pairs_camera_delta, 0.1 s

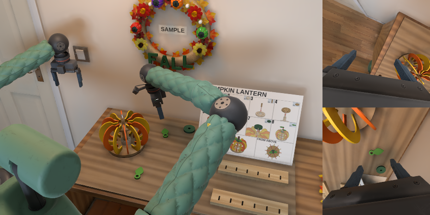R -5 17 1506, 22 79 58, -15 -56 82, 78. L -444 -115 1535, 5 82 57, 98 6 -17, 110. Camera 1022, -5 -82 -57

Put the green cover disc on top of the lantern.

R: position x=+57 y=+23 z=+25 rotation rx=+0.2 ry=-11.4 rz=-11.2 | L: position x=+1 y=+0 z=+0
